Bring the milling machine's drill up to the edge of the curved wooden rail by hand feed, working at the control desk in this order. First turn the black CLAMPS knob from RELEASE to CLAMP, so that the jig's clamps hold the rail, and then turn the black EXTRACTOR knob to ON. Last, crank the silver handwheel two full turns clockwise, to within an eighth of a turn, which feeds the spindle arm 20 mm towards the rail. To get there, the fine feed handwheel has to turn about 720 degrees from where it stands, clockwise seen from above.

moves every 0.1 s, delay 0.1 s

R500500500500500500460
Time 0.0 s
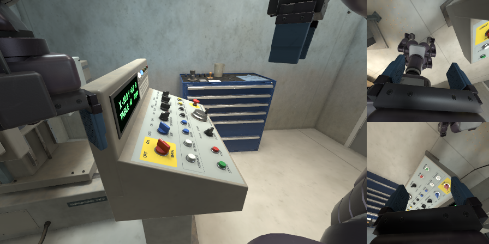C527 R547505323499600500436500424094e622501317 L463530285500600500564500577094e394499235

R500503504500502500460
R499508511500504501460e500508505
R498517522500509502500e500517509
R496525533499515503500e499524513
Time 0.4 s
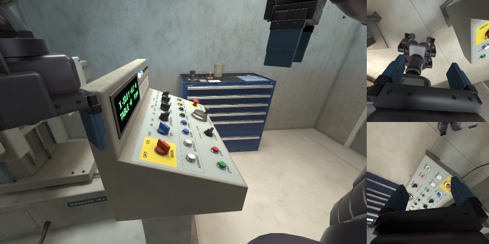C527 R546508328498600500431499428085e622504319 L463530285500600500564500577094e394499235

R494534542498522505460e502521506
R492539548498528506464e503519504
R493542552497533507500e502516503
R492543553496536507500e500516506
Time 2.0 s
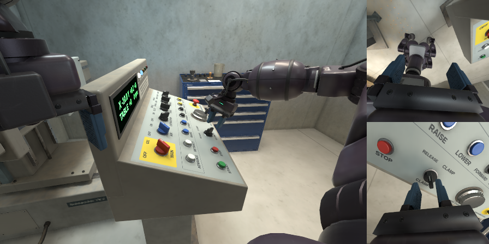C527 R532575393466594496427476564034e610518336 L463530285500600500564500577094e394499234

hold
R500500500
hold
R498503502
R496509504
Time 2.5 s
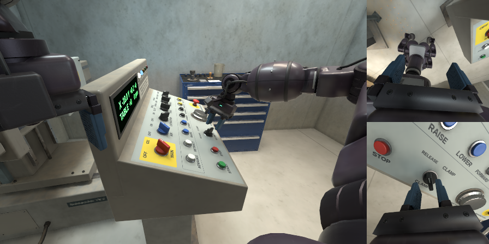C527 R531575393466594497427476564034e610518337 L463530285500600500564500577094e394499235

R494513505
R494515503500500500473
R495512501
R497508500
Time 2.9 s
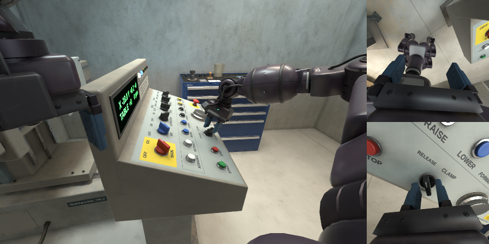C527 R529581394466594497427476564025e607517339 L463530285500600499564500577094e394499234

hold
R499501500
R499501500495513499500
R499501500488533499500
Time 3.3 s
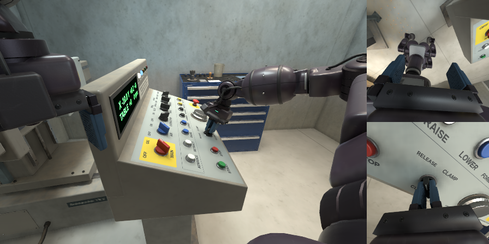C527 R529582394466594497432477569011e607517339 L463530285500600500564500577094e394499235

R499501500482548498500e497495501
R499501500480554498500
R499501500479556497500
R499501500479556497500e497495501
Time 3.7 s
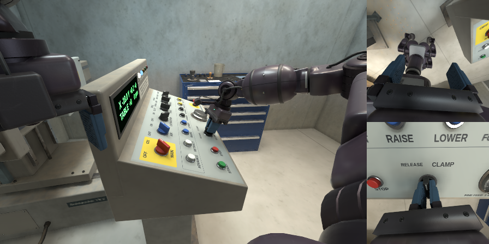C527 R529581394465594497495501600011e606515339 L463530285500600499564500577094e394499235

R499501501480553497500
R499501501482548497500
R499501501487535498500
R499501501492519499523
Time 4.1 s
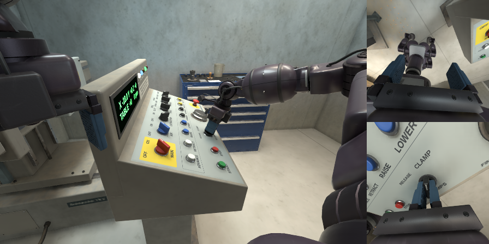C527 R529581394466594497556523580011e606514339 L463530285500600500564500577094e394499235

R499501501497507499500
hold
hold
hold
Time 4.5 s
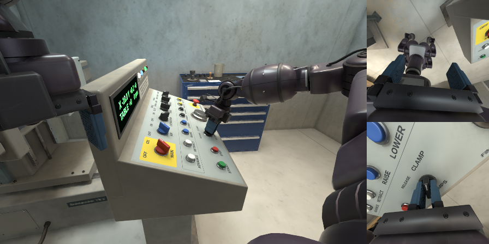C527 R529582394466594497561524576030e606514339 L463530285500600499564500577094e394499234

R500500500499501500500
hold
hold
hold
R502492500
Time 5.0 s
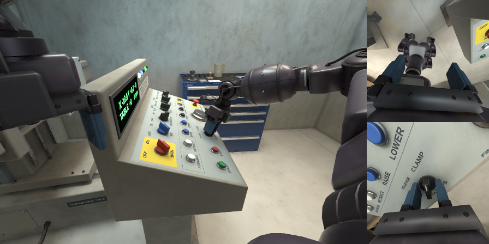C527 R529582394466594497561525575034e605514339 L463530285500600500564500577094e394499234

R503483500500498500500
R496471501503492500500
R485464502506483500500
R471464503511471501500
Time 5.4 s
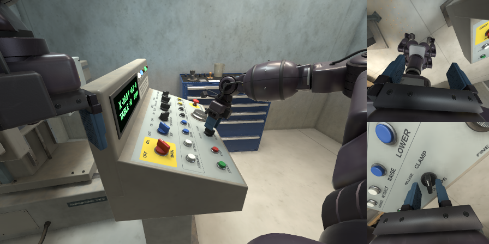C527 R528573395466594497556523580034e606514339 L463530285500600500564500577094e394499235

R463470503514462502500
R460476503515457502500
R461480502516456501500
R461482502516456501500
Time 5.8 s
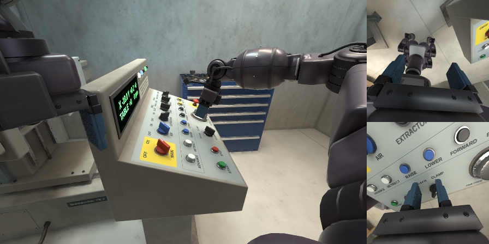C527 R513561396466594497506506600034e596511345 L463530285500600499564500577094e394499235

R459484501516456502500
R456487502516455502500
R453492502515457502500
R455505501511468501500
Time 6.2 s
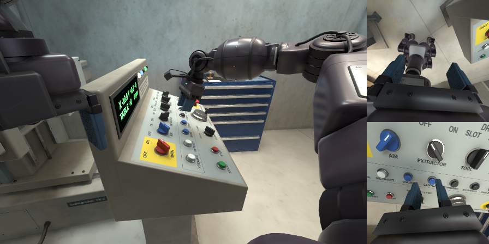C527 R496555396466594497446483582034e581504350 L463530285500600500564500577094e394499235

R462519500507481501500e465493508
R476524500504491501500e476501506
R488521500501497501473e488503504
R495512500e494503502
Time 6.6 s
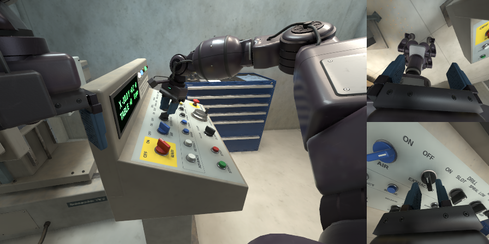C527 R483562396466594497427476564034e571502352 L463530284500600499564500577094e394499234

R498506499500501500500
hold
hold
hold
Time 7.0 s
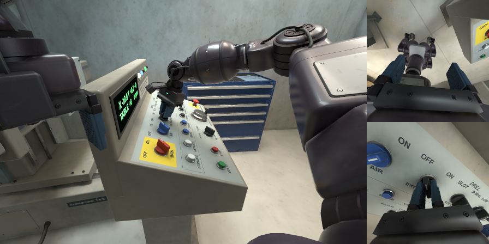C527 R481564396466594497428476565011e569503353 L463530285500600500564500577094e394499235

hold
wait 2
R500501500492520499500
R500501500485542498500
R500501500480554498500
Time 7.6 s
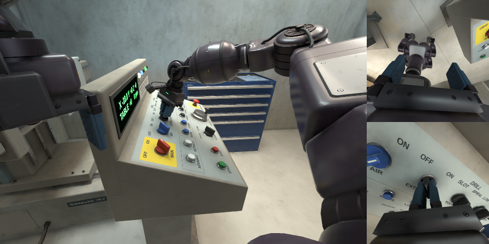C527 R481564396466594497441481578011e569502353 L463530285500600500564500577094e394499235

R500501500480555497500
R500501500480555497500
R500501500480554497500
R500501501481551497500e499500499
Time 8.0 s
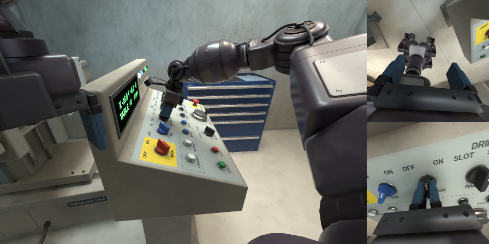C527 R481564396465594497513508599011e569501353 L463530285500600499564500577094e394499235

R500501501484544498500
R501501501489528498500
R500501501495513499523
hold
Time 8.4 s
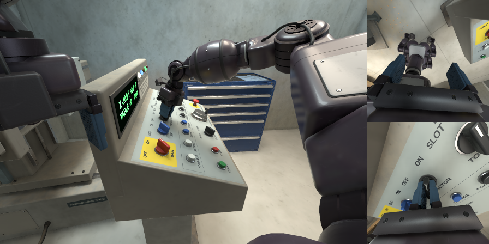C527 R482564396465594497560524576011e569501353 L463530285500600500564500577094e394499235

hold
hold
R500500500
hold
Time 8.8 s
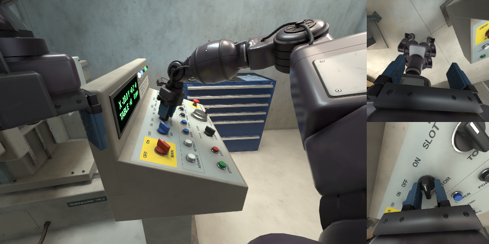C527 R482565396466594497561525575034e569501352 L463530284500600499564500577094e394499234

hold
hold
R503492501499500500508
R509484502
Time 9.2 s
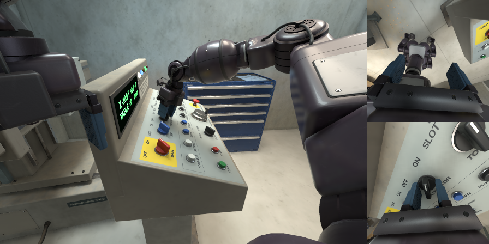C527 R482564396466594497561525575034e569501352 L463530284500600499564500577094e394499234

R521476509500500500500
R532477518
R543484528
R550493535
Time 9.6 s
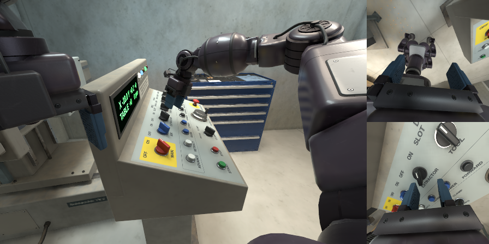C527 R494555403466594497561525575042e577502351 L463530285500600500564500577094e394499235

R553500538500499500500
R552505539
R552510539
R550512539
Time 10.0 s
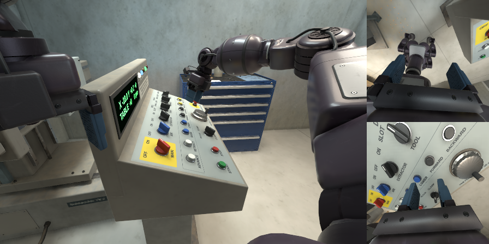C527 R516556419465594496560525576042e582505350 L463530285500600500564500577094e394499235

R549516539
R544522537501499500500
R528533528
R510542517
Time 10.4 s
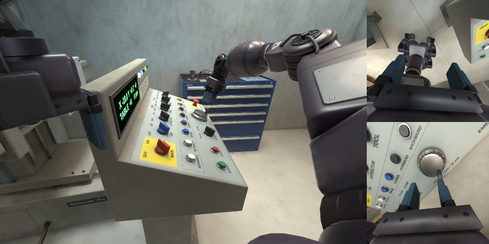C527 R533565433465594496559525576042e574506353 L463530285500600500564500577094e394499235

R497538507e476507508
R494527502500501499469e482503504
R495513500e489500502
R498506499
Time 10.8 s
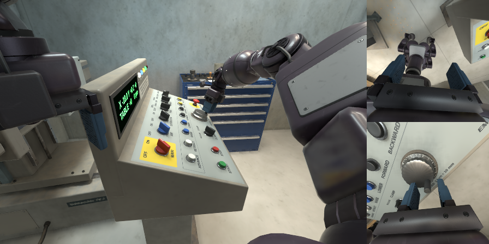C527 R531577435466594496560525576042e566508355 L463530285500600500564500577094e394499235

R499503500
hold
hold
hold
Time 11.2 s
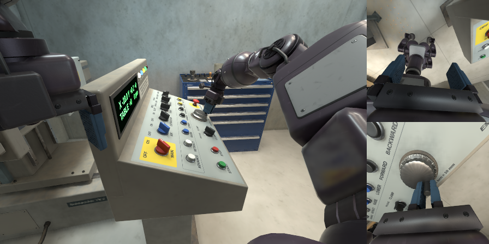C527 R531578435466594497560524576014e566509356 L463530285500600499564500577094e394499234

R499500500500500501496
hold
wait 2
R500500494
R500500488
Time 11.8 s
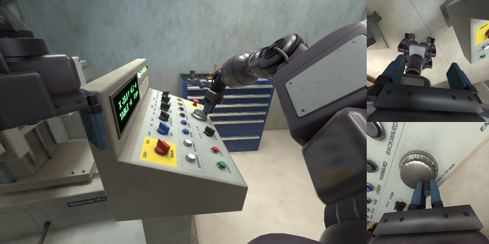C527 R531577434466594497560524576014e567508355 L463530285500600499564500577094e394499234

R495498483500499500500
R489496483500499500507
R482493487
R478492493500499500506
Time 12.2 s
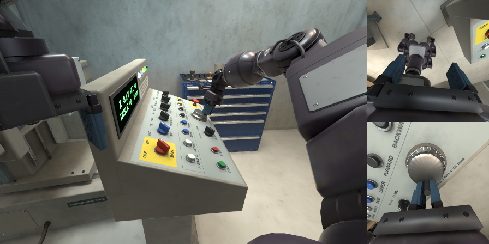C527 R528576428466594497560524576014e573505353 L463530285500600499564500577094e394499235

R476491503
R478492510
R481494517500500500500
R486496521
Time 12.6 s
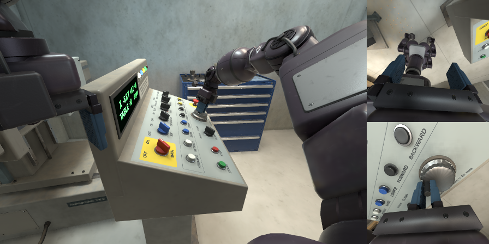C527 R520573431466594497560524576014e564505355 L463530285500600499564500577094e394499235

R493498523
R500501522
R508504519
R515506515
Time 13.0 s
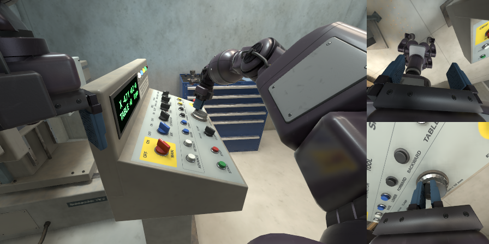C527 R519573439466594496560524576014e552513358 L463530285500600500564500577094e394499235

R521509508
R525510500
R525509490
R522507483
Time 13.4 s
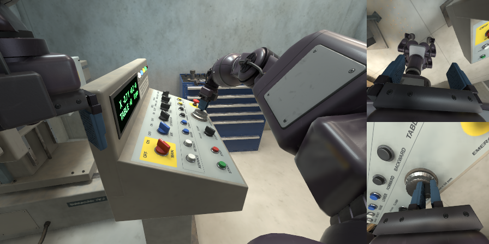C527 R527576440466594497560524576014e556514358 L463530285500600499564500577094e394499234

R515504478
R508502476
R499499476
R493496479
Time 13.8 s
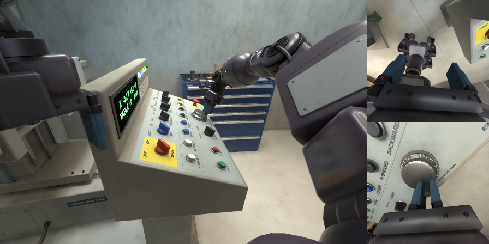C527 R531577432466594497560524576014e570506354 L463530285500600499564500577094e394499234

R485494485
R480492492
R476491501
R477491509
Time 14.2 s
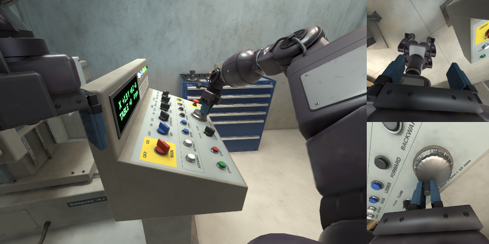C527 R524575428466594497560524576014e571504353 L463530285500600499564500577094e394499235

R480493516
R485495521
R492498523
R499500523
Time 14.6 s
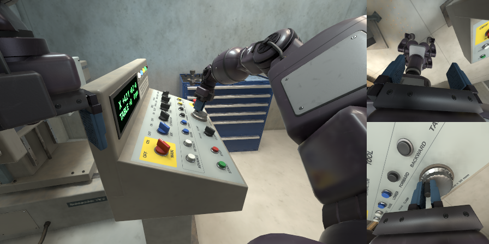C527 R518573435466594496560525576014e557507356 L463530285500600500564500577094e394499235

R507503520
R513506516
R520508509
R525510501
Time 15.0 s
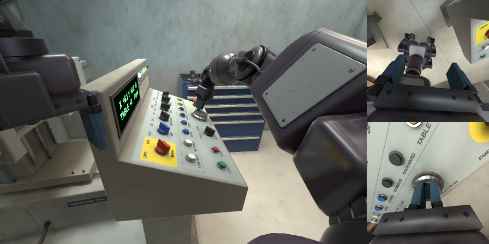C527 R522574441466594497560524576014e551516358 L463530285500600500564500577094e394499235

R525509492
R522507485
R516504483e527480493
R509503483e520482493
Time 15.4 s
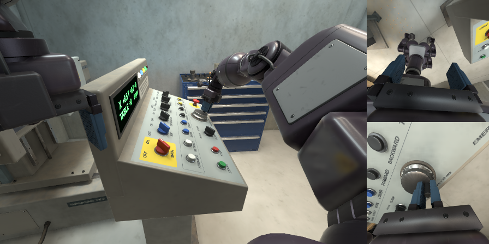C527 R530577437466594497560524576014e561510356 L463530285500600499564500577094e394499234

R504501488
R502500493499500500518
hold
R501500499
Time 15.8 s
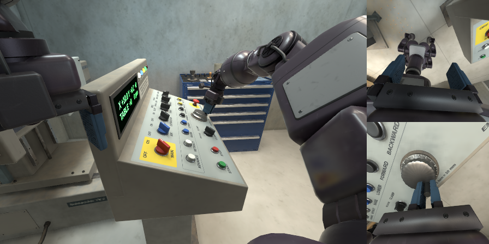C527 R531577434466594497560524576016e565507355 L463530285500600499564500577094e394499234

R501500499
hold
hold
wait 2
R503492500500500500540
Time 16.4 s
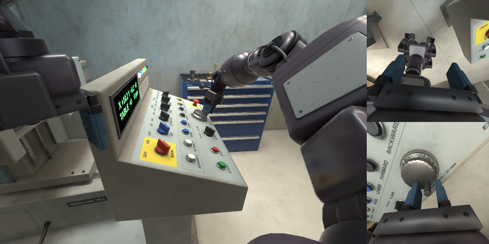C527 R531578434466594497560524576032e565507355 L463530285500600499564500577094e394499234

R507482501500500500540
R512468501500500500540
R516458501500500500540
R517452501500500500540
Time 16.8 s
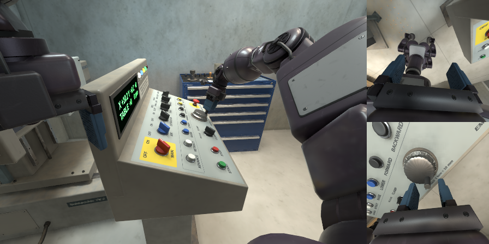C527 R534568434466594497560524576059e570504353 L463530285500600499564500577094e394499234

R517454502500500500528
R513463502
R509475501
R504488500
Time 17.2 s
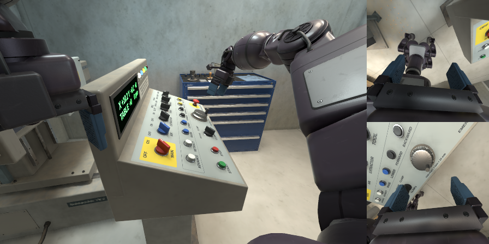C527 R540551435466594497560524576094e574501352 L463530285500600499564500577094e394499235

R502496500
hold
hold
hold
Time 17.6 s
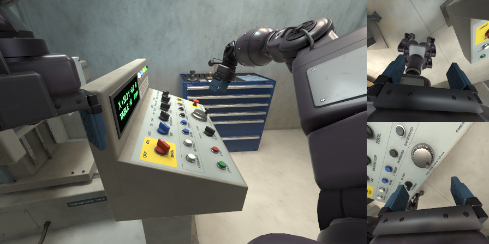C527 R541549435466594497560524576094e574501351 L463530285500600499564500577094e394499235

hold
hold
hold
hold
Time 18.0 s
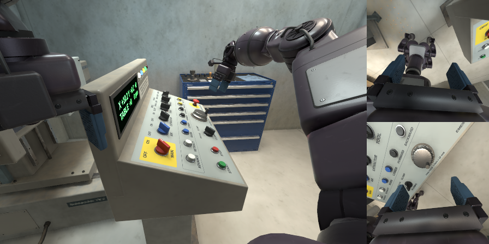C527 R541549435466594497560524576094e574501351 L463530285500600500564500577094e394499235

hold
hold
hold
hold
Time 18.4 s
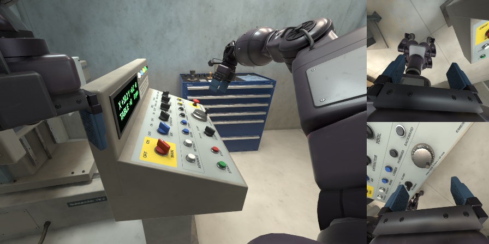C527 R541549435466594497560524576094e574501351 L463530285500600500564500577094e394499235

done
